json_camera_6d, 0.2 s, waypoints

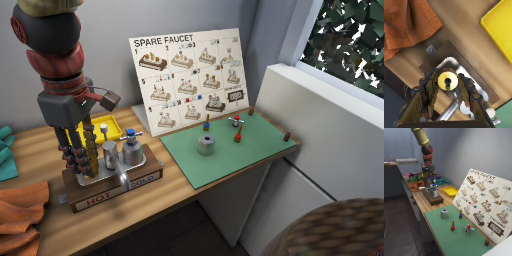R -232 67 504, -9 78 62, 14 -61 78, 39. Camera 1350, 9 -78 -62
{"arm": {"position": [-0.232, 0.067, 0.504], "rotation": [-0.986, -0.156, 0.055, 0.140, -0.611, 0.779], "gripper": 0.039}}

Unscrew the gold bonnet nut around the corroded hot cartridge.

{"arm": {"position": [-0.232, 0.067, 0.503], "rotation": [-0.933, 0.153, -0.325, -0.348, -0.610, 0.712], "gripper": 0.030}}
